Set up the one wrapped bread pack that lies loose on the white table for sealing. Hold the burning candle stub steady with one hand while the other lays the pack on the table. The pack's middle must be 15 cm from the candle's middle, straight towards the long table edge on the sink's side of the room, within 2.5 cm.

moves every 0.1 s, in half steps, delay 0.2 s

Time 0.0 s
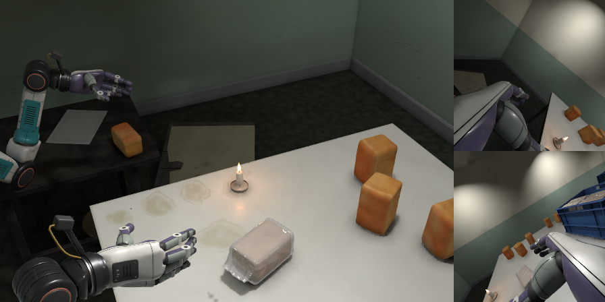C536 R470655407520535591598497479093t515490622i521603619m504605623r487605619l472601598e408714344 L421672564585530456458485410093t515510622i521397619m504395623r487394619l472399598e337729547

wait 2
Li501500500r500508502l500502501
Li502500500m501500500r500536501l501519507
Li502500500m502500500r501558485l504543503
Lr503561465l509561482
Lr504539462l509549468
Lr503517472
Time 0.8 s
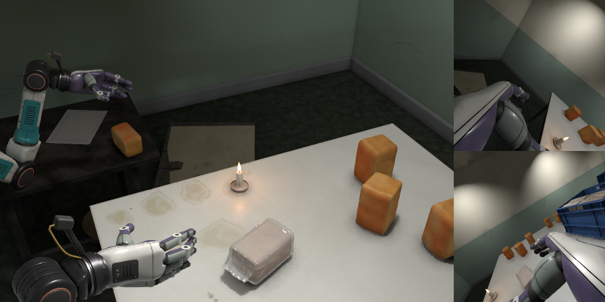C536 R470655407520535591598497479093t515490622i521603619m504605623r487605619l472601598e408714344 L421672564585530456458485410093t515510622i523397619m504395623r487416622l472409603e337729547

Lr501504487l503507484
hold
Rt500498500i500502499 Lr500501498l501501497
Rt500491498i500510495m500506497r500503499 Lr500501498
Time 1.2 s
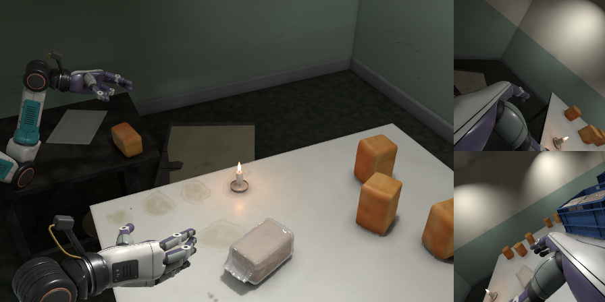C536 R470655407520535591598497479093t515490622i521603619m504605623r487605619l472601598e408714344 L421672564585530456458485410093t515510622i523397619m506395623r491468581l481467574e337729547

Rt499482493i500522486m500513492r500506497l499506496
Rt500478488i500523483m500520487r500519488l499511492
Rt501482487i500517485m500519486r500522483l498517485 Lr500500499
Rt499490489i500507491m500511490r500521483l498515484
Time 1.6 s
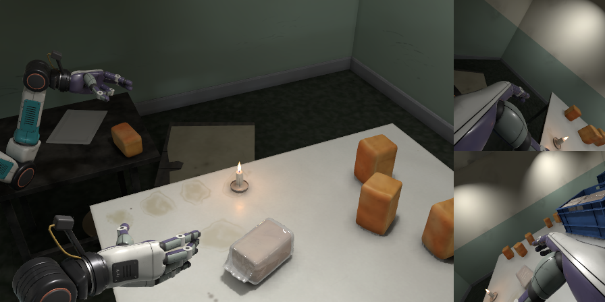C536 R470655407520535591598497479093t514477618i521619611m504614618r487610618l471605596e408714344 L421672564585530456458485410093t515510622i523397619m506395623r491469579l481468571e337729547

Rt500495493i500503496m500508492r500509491
Rr500504496
Ri500500501m500501499r500498501
R506504508499502501500t500503502i500496504m500494506r500494505l501496505 L511502497501502501500t500496500i500503501m500504500
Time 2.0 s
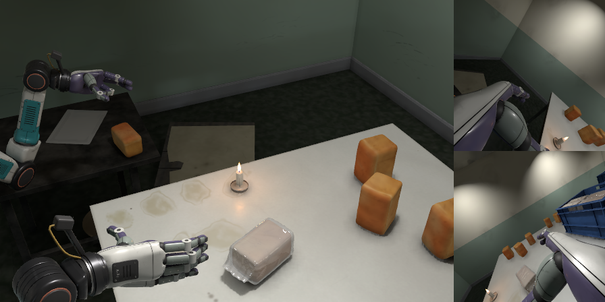C536 R470655407520535591598497479093t514463606i521630599m504630605r487632600l469622580e408714344 L421672564585530456458485410093t515510622i523397619m506395623r491469578l481468571e337729547

R519512521497504500500t500507505i500492507m500490509r500491508l502493508 L530508495504506501500t500493500i500506502m500507500
R535520536493508502500t500509507i500490508m500489509r500489509l503491510 L554514493506510503500t500490500i500509503m500510500
R545528548490514502500t500511508i500489508m500489508r500489509l502492508 L572518491507514504500t500489500i500508502m500511500
R553534555487518502500t500511507i500494505m500494504r500495504l501497503 L586520487510518504500t500489500i500509502m500511500
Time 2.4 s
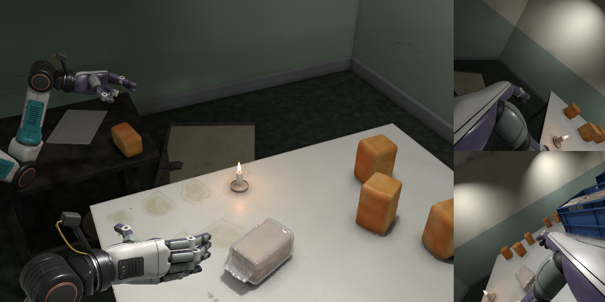C536 R473657410522537590597497477093t515467608i521625604m504624610r487625606l470617585e409713344 L426673563583531454456487411089t515505622i523401620m506400623r491469578l481468571e338728548

R557536562486522503500t500505504i500496504m500496503r500496503l500498502 L593522486511522505500t500489500i500509501m500511500
R562538566482524505500i500496503e563456521 L596524486513526507500t500490500i500509501m500511500
R563538567482526505500t500500499e574470547 L597526487516528507500t500493500m500505500
R562538566480528503500t500501499e577486573 L599526486516530507500t500494500i500506500m500505500
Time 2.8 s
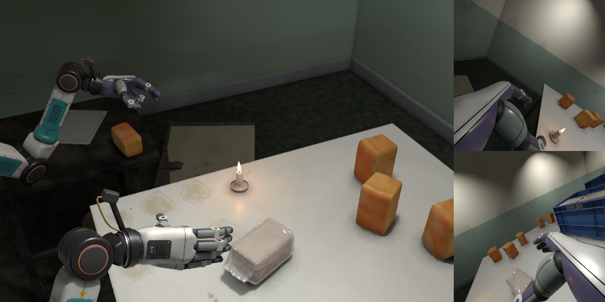C536 R486665422533547582593497464093t515478617i521617611m504616616r487617613l472612591e416706343 L445678559574539444443491418063t515492622i523412623m506414623r491469578l481468571e347725550

R562538566479530505500t500499499i500498501m500499500 L596524486516530507500
R559538566479528505500t500505503i500496502m500498501 L594526487517530508500t500501500i500504500
R556540566480526503500t500501500i500501500m500499500 L594526487517530508500t500501500
R550542561483524503500t500505502i500499500m500499500 L594528484516528507500t500499500
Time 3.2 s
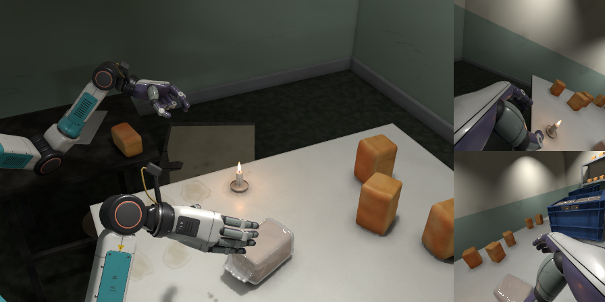C536 R499673434545558568585494448093t515478616i521614613m504615617r487616613l472611591e432702357 L463684556559548435428496431050t515485622i523419623m506420623r491469578l481468571e360718552

R544542555485522505500t500499499i500502499m500501499 L594532484517526505500t500499500i500502500m500502500
R535542544487518502500m500501500 L587532480514524505500t500493499i500505500m500505499r500500497l501500498
R527542533490514502500e510502542 L576532478511522505500t500500499i501500500m501501500r500500499l501500500
R519540521493508502500 L563532474510518504500t499500500m501499500
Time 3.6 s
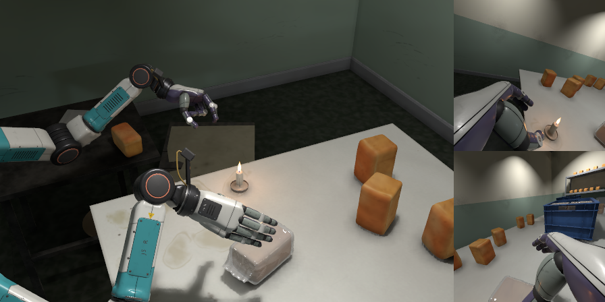C536 R512684448554569548574488434093t515481617i521613613m504614617r487616613l472611591e442703378 L485692552540560431413500450048t515485622i523421623m506421623r491469578l481468571e376708551

R512536511497504500500 L549532474509512503500t500502500r500500501
R506526505 L533530473507506501500i500499500
R500510503 L520524475503502500500
L511516483
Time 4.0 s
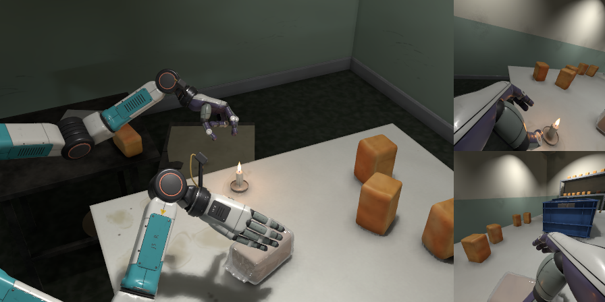C536 R516693452556571542570486430093t515480616i521613613m504615617r487616613l472611591e443704384 L497700547529566431408500461047t515484622i524421623m507422623r491469578l482468570e389699546

L504506493500500500500
hold
hold
hold
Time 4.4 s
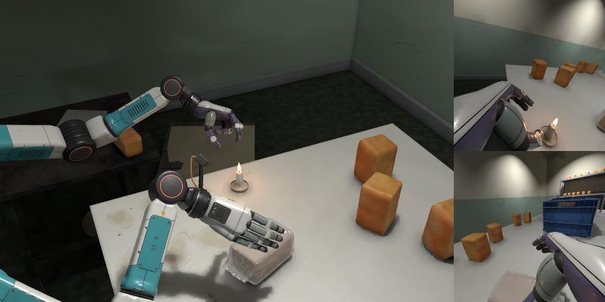C536 R516693452556571542570486430093t515480616i521613613m504615617r487616613l472611591e442705384 L500702544528567431408500462047t515484622i524421623m507421623r491469578l482468571e390700543

hold
hold
R499498499
L499498499
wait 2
R500500500r500499500 L499502499
R506516505t500502501r500498501l500498502 L504512487m500501500
R510538512500498500500t500505502i500498501m500498500 L509524476t500495500i500502500m500503500r500500499l501500499
R513554515t500501500i500499501m500498501r500500501l500499501 L513536463t500499500i500501500m500501500r500500499l500499500
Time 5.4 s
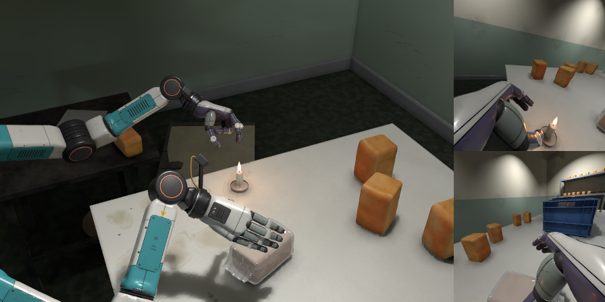C536 R516693452556571542570486430093t515480616i521613613m504615617r487616613l472611591e442705384 L500702544529567431408500462047t515484622i524421623m507421623r491469578l482468571e390700543

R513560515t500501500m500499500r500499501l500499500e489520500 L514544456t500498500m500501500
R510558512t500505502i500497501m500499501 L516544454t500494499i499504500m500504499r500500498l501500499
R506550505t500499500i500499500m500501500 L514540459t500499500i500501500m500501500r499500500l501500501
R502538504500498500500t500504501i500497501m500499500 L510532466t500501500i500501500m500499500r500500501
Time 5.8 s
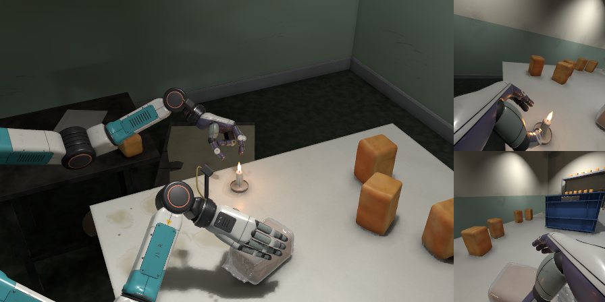C536 R519704455556571543571486431093t515482617i521612614m504613618r488614614l472609593e440709385 L502710536528567431408500462044t515481622i524422623m507423623r492469578l481468570e391705539

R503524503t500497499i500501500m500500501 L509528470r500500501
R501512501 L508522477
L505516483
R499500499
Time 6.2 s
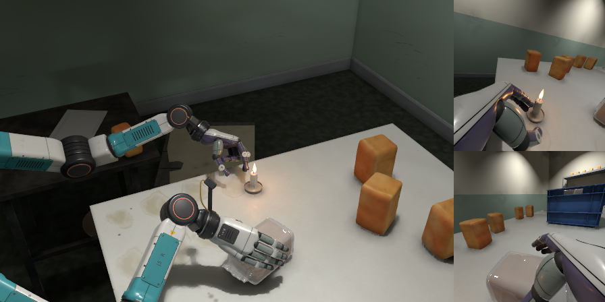C536 R520713456555571543571486431093t515485618i521610615m504613618r488613615l472609593e438712385 L505717529529567431408500462041t515480621i524424623m507424623r491469578l482468571e391709535

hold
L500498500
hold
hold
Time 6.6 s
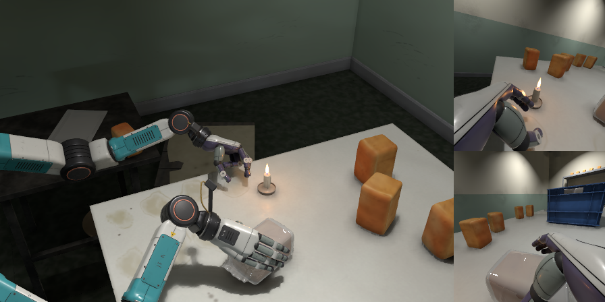C536 R520714456555571543571486431093t515482618i521612614m504613619r488613615l472609593e438712385 L506720526529567431408500462042t515481622i524424623m507423623r491469578l482468571e391710533

L509498503500494500500
L519496506500486500500
L524496506499480499500
L527496506497476497500
L528496505499472499500
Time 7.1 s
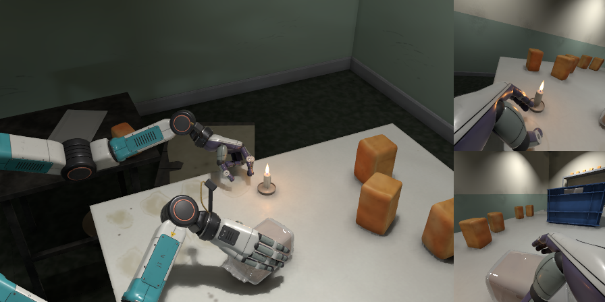C536 R520714456555571543571486431093t515482618i521612614m504613619r488613615l472609593e438712385 L509720527533566433410500455042t515481622i524424623m507423623r491469578l482468571e392709533

L528496502499472499500
L531496496499474499500
L532500492499478499500
L533500485
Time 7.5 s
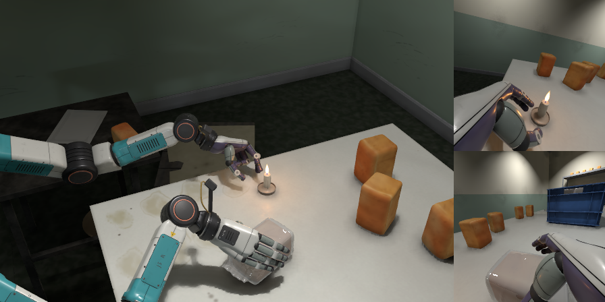C536 R520714456555571543571486431093t515482618i521612614m504613619r488613615l472609593e438712385 L515719528547565440421500439042t515481622i524424623m507423623r491469578l482468571e394709529

L532504481500496500500
L525504479
L516502483
L508500491
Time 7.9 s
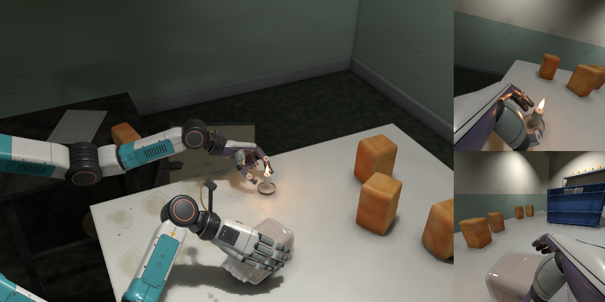C536 R520714456555571543571486431093t515482618i521612614m504613619r488613615l472609593e438712385 L523720525551564443426500433042t515481622i524424623m507423623r491469578l482468571e399706524

hold
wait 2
Lt500497500i500504500m500503500
Lt500494500i500508500m500507500
Lt500490500i500511500m500510500
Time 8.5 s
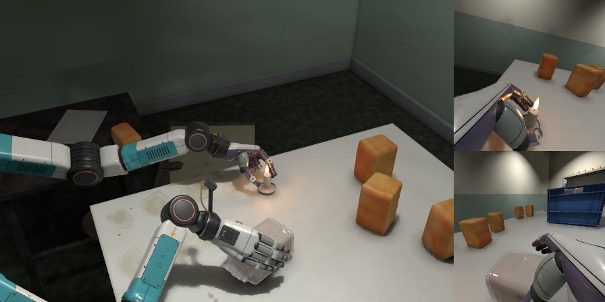C536 R520714456555571543571486431093t515482618i521612614m504613619r488613615l472609593e438712385 L525720523551564443426500433042t515481622i524424623m507423623r491469578l482468571e401705522

Lt500489500i500510499m500511500
Lt500490500
Lt500498500i500505499m500505500
Lt500498500i500502500m500503500
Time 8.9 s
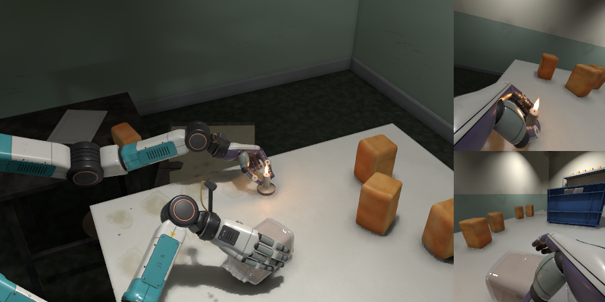C536 R520714456555571543571486431093t515482618i521612614m504613619r488613615l472609593e438712385 L525720523551564443426500433020t515470622i524436623m507435623r491469578l482468571e401705522

Lt500500499i500497501m500501500
Lt501493498i499499500m499502499r500501498l501500498
Lt501489496i499503499m499505498r500501496l502501496
L494494500t501488496i499505498m499506497
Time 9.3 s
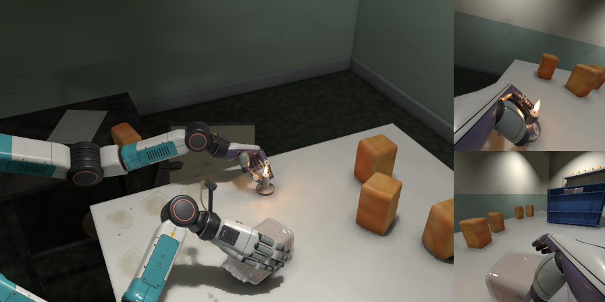C536 R520714456555571543571486431093t515482618i521612614m504613619r488613615l472609593e438712385 L525720523551564443426500433017t515469621i524436623m507437623r491469578l482468571e401705522

L487486502500502500500i500505499m500507497r500501496l502501496
L476484505500510500500r500501496l501501496
L466488507500518500500r500501496l501501496
L461496507500524500500t500490497r500501496l501501496
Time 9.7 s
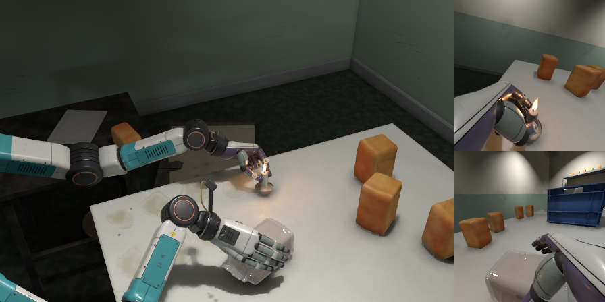C536 R520714456555571543571486431093t515482618i521612614m504613619r488613615l472609593e438712385 L523718523551564443425500434013t516466621i524437622m506438622r492470574l483469566e400706522

L461498507499526499500i499505499r500501496l501500496
L465498505499524499500r500501496
L466498507500524500500r500501496
L466500507500522500500r500501496l500499498
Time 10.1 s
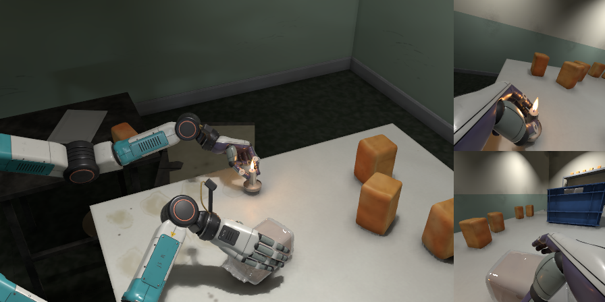C536 R520714456555571543571486431093t515482618i521612614m504613619r488613615l472609593e438712385 L514718525540564435415500448013t515466621i524437623m506438622r492471570l484470560e396708528

L469502507500518500500
L475508504500512500500
L484512502r500500497l500500499
L492512500
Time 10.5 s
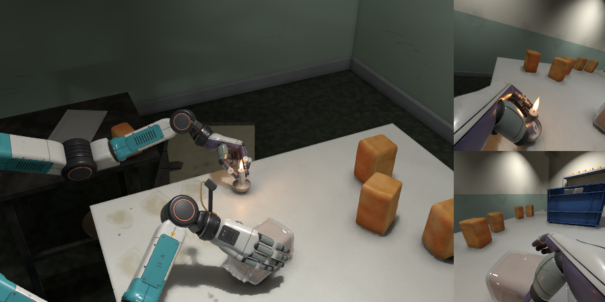C536 R520714456555571543571486431093t515482618i521612614m504613619r488613615l472609593e438712385 L507718526530564430408500461013t515466621i524438623m506438622r492472566l483469558e393709532

hold
hold
hold
R499498501e507486493
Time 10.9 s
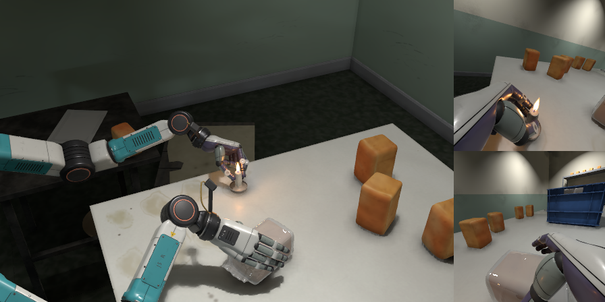C536 R520714456555571543571486431093t515482618i521612614m504613619r488613615l472609593e438712385 L505720526530564429408500462013t515466621i524437623m506438622r492472565l483469557e391711533

Re518466481
Re523454475
Re523452475
Re521450478
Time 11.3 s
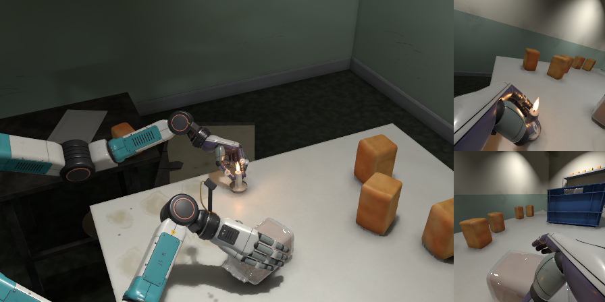C536 R520714456556571543571486431093t515482618i521612614m504613619r488613615l472609593e440709383 L506720526530564429408500462013t515466621i524437623m506438622r492472565l483469556e391710533

Re519450482
Re518450484
hold
Re504486496
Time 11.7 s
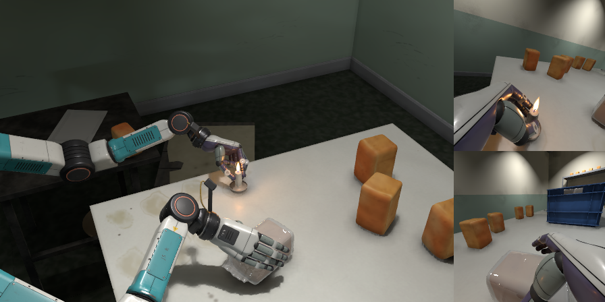C536 R520714456556571543571486431093t515482618i521612614m504613619r488613615l472609593e444698378 L505720526530564429408500462013t515466621i524437623m506438622r492472565l483469556e391710533

hold
hold
hold
R500510500t500503502i500497502m500496502r500497502l500496504
